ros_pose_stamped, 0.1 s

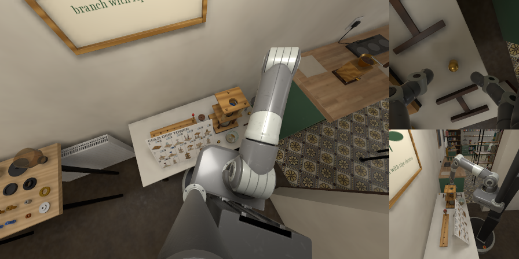R 636 -119 67, -1 0 -100, 14 -99 0, 63, tips 0 -48 176, 30 120 161, 0 39 178, -30 123 158. Base. Head 17 69. Camera -6 172 995, 35 10 -93, 29 -96 0
pose: {position: {x: 0.6360, y: -0.1193, z: 0.0674}, orientation: {x: 0.998, y: 0.070, z: -0.003, w: 0.000}}
gripper: {position: 0.0633}
thumb: {thumb_x: 0.0000, thumb_y: -0.0476, thumb_z: 0.1760}
index: {index_x: 0.0303, index_y: 0.1200, index_z: 0.1612}
middle: {middle_x: 0.0000, middle_y: 0.0390, middle_z: 0.1777}
ring: {ring_x: -0.0303, ring_y: 0.1234, ring_z: 0.1578}
base: {forward: 0.0000, left: 0.0000, turn_left: 0.000}
head: {pan: 0.291, tilt: 1.199}

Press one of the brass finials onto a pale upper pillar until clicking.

pose: {position: {x: 0.6362, y: -0.1179, z: 0.0647}, orientation: {x: 0.998, y: 0.069, z: 0.000, w: 0.001}}
gripper: {position: 0.0653}
thumb: {thumb_x: 0.0000, thumb_y: -0.0454, thumb_z: 0.1759}
index: {index_x: 0.0303, index_y: 0.1230, index_z: 0.1582}
middle: {middle_x: 0.0000, middle_y: 0.0430, middle_z: 0.1776}
ring: {ring_x: -0.0303, ring_y: 0.1254, ring_z: 0.1572}
head: {pan: 0.288, tilt: 1.198}
